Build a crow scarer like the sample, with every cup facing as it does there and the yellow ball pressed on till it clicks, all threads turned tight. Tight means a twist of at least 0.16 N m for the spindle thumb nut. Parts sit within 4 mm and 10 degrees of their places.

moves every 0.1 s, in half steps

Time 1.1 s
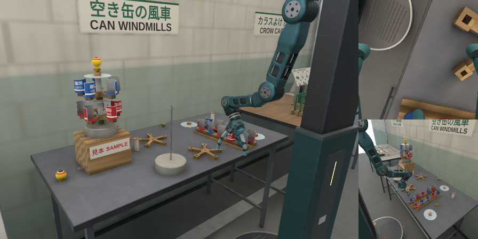C518 R575646575500600500450500587148t500416653i573542653m427542653e603562541

Rt500501500i499499500m501499500
Rt500509501i490494501m510494501
Rt500515503i473485506m527485506
Rt500516503i468482505m532482505
Rt500515501i471483503m529483503
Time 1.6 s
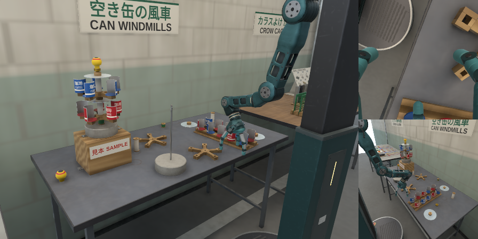C518 R575646575500600500450500587111t500429655i552530657m448530657e603562541

Rt500512500i473484500m527484500
Rt500511499i475486498m525486498
Rt500512497i477487496m523487496
Ri478488495m522488495
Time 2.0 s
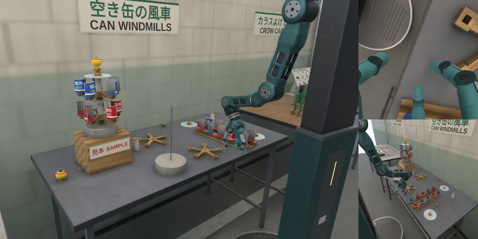C518 R575646575500600500450500587054t500444654i522513657m478513657e603562541

hold
hold
hold
hold
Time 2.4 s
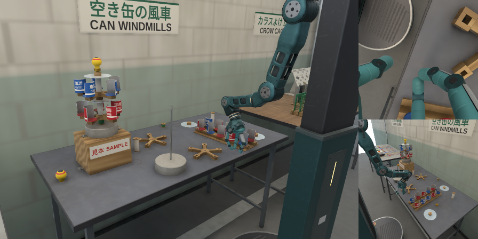C518 R575646575500600500450500587029t500450652i508505653m492505653e603562541

R483494513504488508500
R461488528509476516500
R438478545515460523500
R423470556519448527500
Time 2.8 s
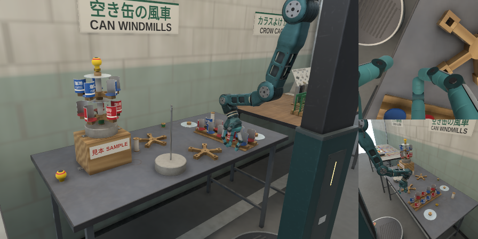C518 R568643580489599505437489577029t500450652i508504653m492504653e601561542

R413462561525440527500
R413460561527438525500
R413456559531438520500
R415454557533438516500
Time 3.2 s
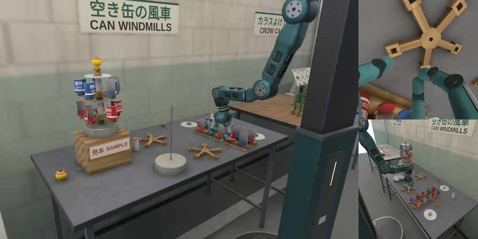C518 R549635593468594514415465538029t500450652i508504653m492504653e597560545

R417452555535438514500
R419452554537438512500
R421450552538440508500
R423448550540440504500
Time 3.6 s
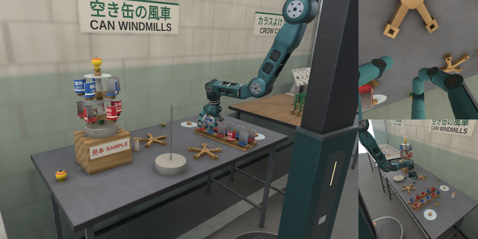C518 R531624605452586519412454487029t500450652i508504653m492504653e591558547

R424446548542442502500
R428448546544444500500
R428446544548446497500
R430444542550448495500
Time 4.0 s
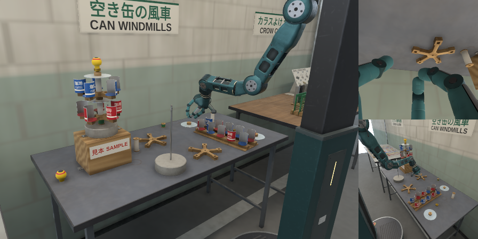C518 R515613615444579524428467439029t500450652i508504653m492504653e586555549

R434444540548450491500
R440448535546454492500
R453460527536466494500
R471474516526478495500
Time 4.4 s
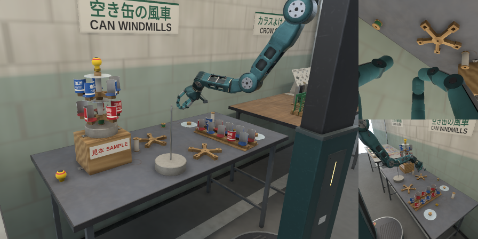C518 R502602623439574529452494413029t500450652i508504653m492504653e581553551

R486486509514490497500
R496496502
hold
hold
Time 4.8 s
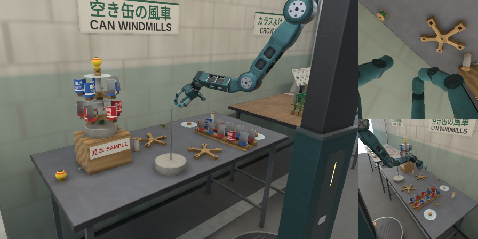C518 R500600624439573531456500410029t500450652i508504653m492504653e580553551

B503500498
B513500491
B527500480
B540499470
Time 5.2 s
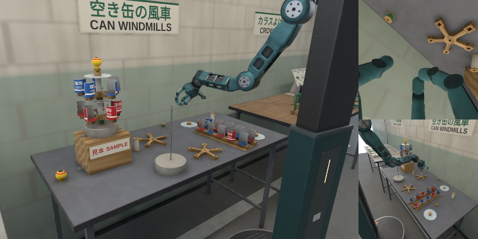C518 R501599633440573533452501412029t500450652i508504653m492504653e579553557

R497508512 B551498462
R499508512 B559498457
B563498456
B563497455
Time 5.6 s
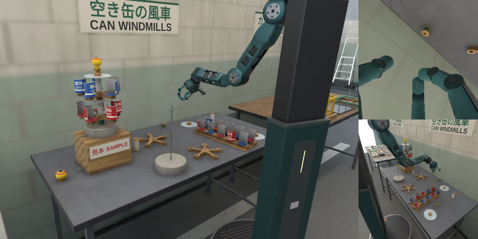C518 R507601672445573540442500419029t500450652i508504653m492504653e575553583

B559497457
B552498463
B543499471
B531499478
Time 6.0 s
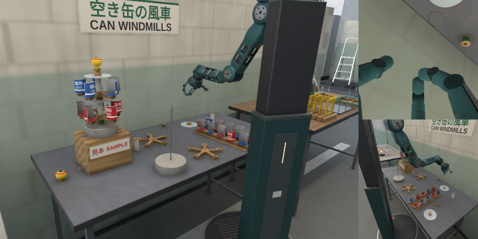C518 R515601703449573545433500425029t500450652i508504653m492504653e573553609

R500496494 B517499488
R499494490 B506500501
B503500518
B507500535
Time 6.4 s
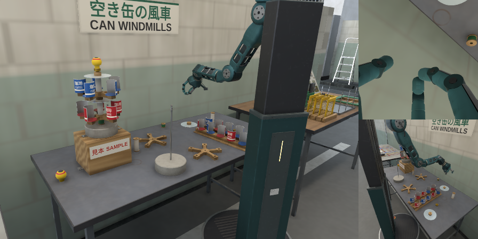C518 R512600703448573545435500424029t500450652i508504653m492504653e572553613

R496500500 B512500551
R494506506 B514500562
R494506506 B515501567
R498502500500498500500 B515501566
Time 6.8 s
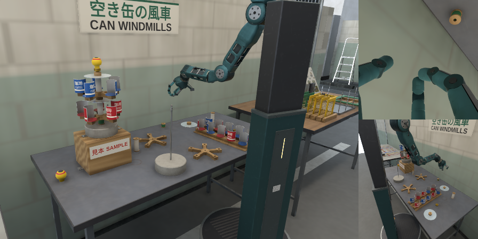C518 R485601691441573534449500414029t500450652i508504653m492504653e562553612

B514500558
B511500545
B507500528
R502500504 B502500511
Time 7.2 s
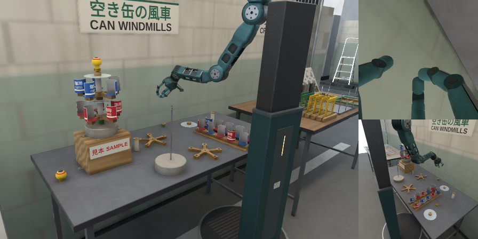C518 R470600679437573527460500408029t500450652i508504653m492504653e554553611

R504500506
hold
hold
hold
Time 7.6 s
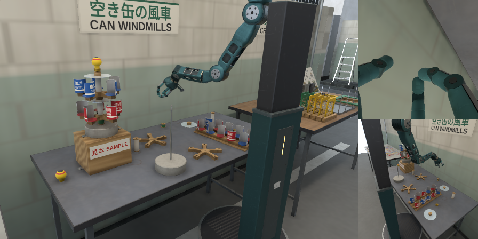C518 R471600680437573527460500408029t500450652i508504653m492504653e554553611

hold
hold
R500504500
R502514500e500516500
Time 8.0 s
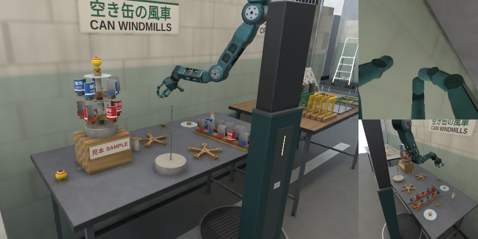C518 R471601680437573527460500408029t500450652i508504653m492504653e554553611

R502528500e500532500
R500542500e500542500
R498550500e498542500
R498554500e498542500
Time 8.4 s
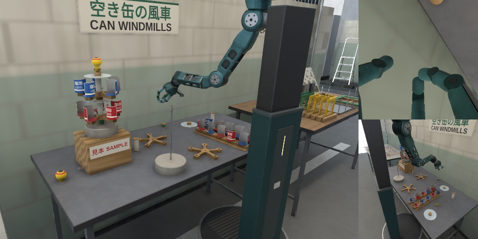C518 R471610680437573527460500408029t500450652i508504653m492504653e554560611

R500548500e500542500
R500542500e500542500
R502540500e500542500
R500540500e500542500
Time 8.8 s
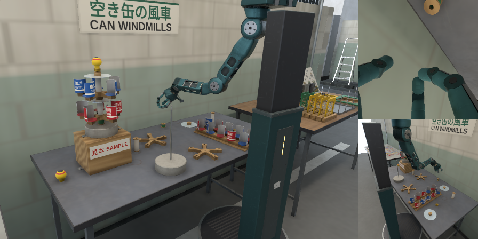C518 R471620680437573527460500408029t500450652i508504653m492504653e554569611

R500540500e500542500
R500540500e500542500
R500540500e500542500
R500542500e500542500
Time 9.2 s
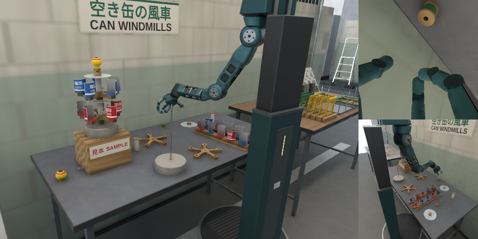C518 R471629680437573527460500408029t500450652i508504653m492504653e554578611

R500542500e500542500
R500538500e500542500
R500528500e502542500
R500516500e502528500
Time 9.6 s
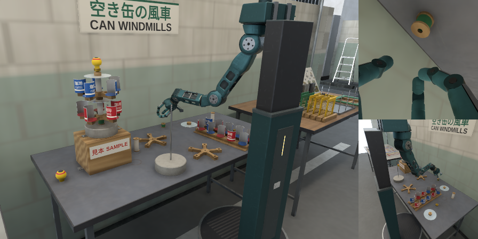C518 R471636680437573527460500408029t500450652i508504653m492504653e554587611

hold
hold
hold
hold
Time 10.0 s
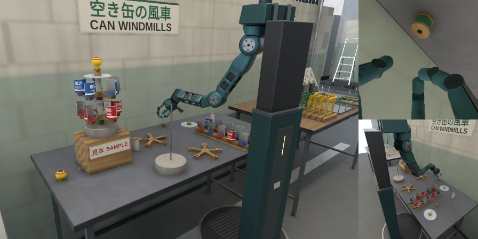C518 R471636680437573527460500408029t500450652i508504653m492504653e554588611

R510520501
R520536503500502500500
R522538501
R516526501500502500500
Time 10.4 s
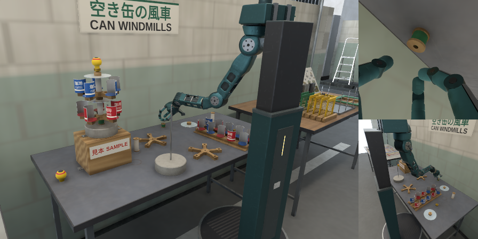C518 R474642680438573528459500409029t500450652i508504653m492504653e556589610

R508514502
hold
hold
hold
R500516500
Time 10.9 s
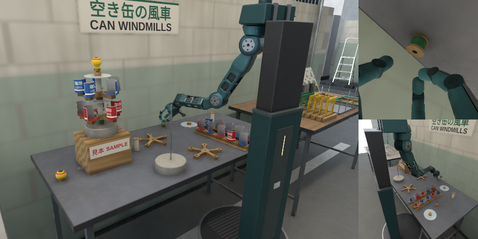C518 R475643680438573528459500409029t500450652i508504653m492504653e556590610

R500532498498500500500
R500544498
R498546502
R500540502
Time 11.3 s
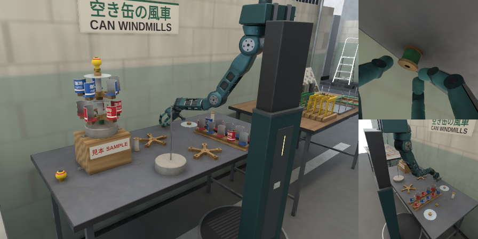C518 R474651680438573527459499409029t500450652i508504653m492504653e554588612

R502530500
R502516504
R504506508
hold
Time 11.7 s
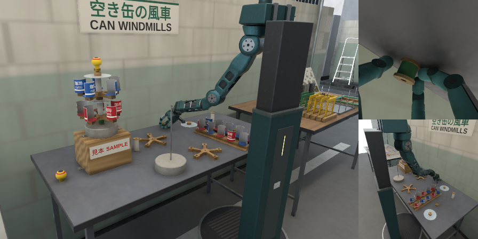C518 R475655681438573528459499409028t500450652i507504653m492504653e553587613

Ri499500499
hold
hold
Rt500506501i497498498m503498498
Rt500503502
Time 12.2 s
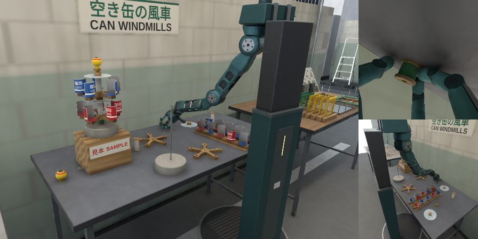C518 R475656681438573528459499409026t500452653i507504652m493504652e553587614

Rt500503502i497498498
Rt500503502m503498498
hold
Rt500504502m503498498
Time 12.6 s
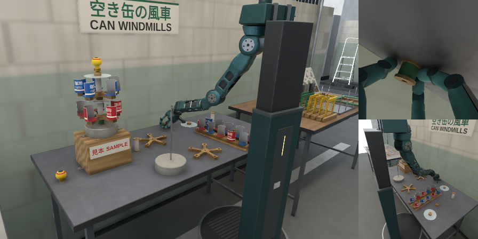C518 R475656681438573528459499409023t500456655i507504652m493504652e553587614

Rt500504502
hold
Rt500505501
Rt500506500
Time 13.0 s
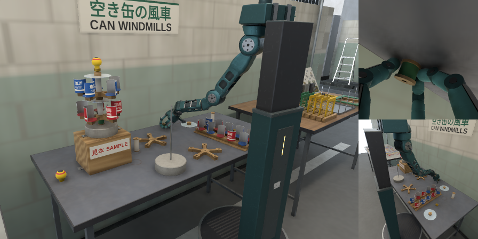C518 R475656681438573528459499409020t500461657i507504652m493504652e553587614

Rt500507500
Rt500507500
Rt500507500
Rt500507500
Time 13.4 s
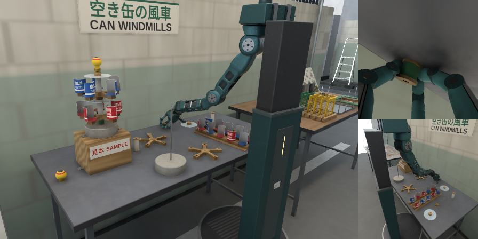C518 R475656681438573528459499409017t500466658i507504652m493504652e553587614

R500496500t500508499
R500478500t500508499
R500458498i495497497
R497442488500498498500i494497497m504497497
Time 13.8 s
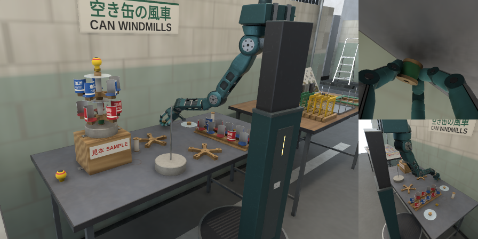C518 R475650681438574528459499409016t500467658i507504652m493504652e554588612

R494432468498494494500m506497497
R489422439493486490500m506496496
R485420415491478486500i495497497
R485424399489472487500m506496496
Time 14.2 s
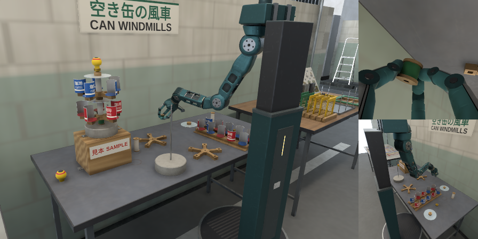C518 R473633667441579517470498405016t500467658i507504652m494504651e558591607

R486428391489470487500
R488432388489466489500m503498498
R490436386489462489500m504497497
R492440386489460491500m506497497
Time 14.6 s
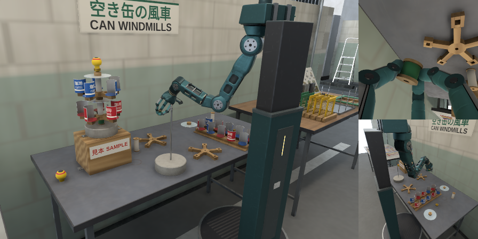C518 R471619642446584497494493400016t500467658i507504652m494504651e557592602

R494440384492458492500i496498498m506496496
R496442384494454494500
R496442384494452496500
R498444384494452498500
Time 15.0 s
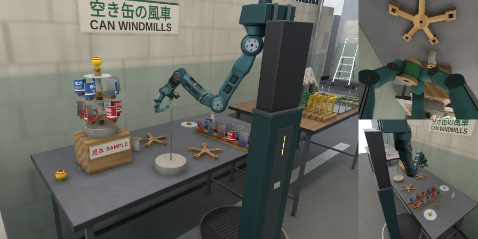C518 R470607617454586477526489404016t500467658i507504652m494503651e555592598

R500444384494452498500
R502444384494450500500
R502442384494450502500
R504442384496450506500
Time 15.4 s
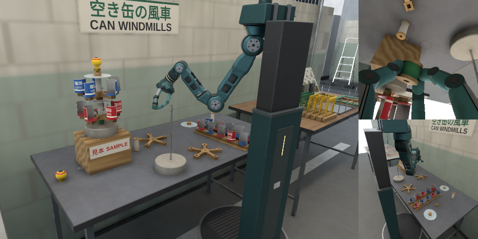C518 R471595592464584460558486420016t500467658i507504652m494503651e550590594

R506444384496450508500
R508444383494450508500
R510442383494450508500
R512442385495452510500
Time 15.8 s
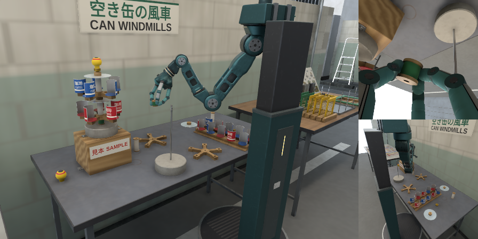C518 R474583567476581447584490446016t500467658i507504652m494503651e544587588

R514444385493454512500
R516444385491456513500
R516442387491460513500
R518444391491464513500
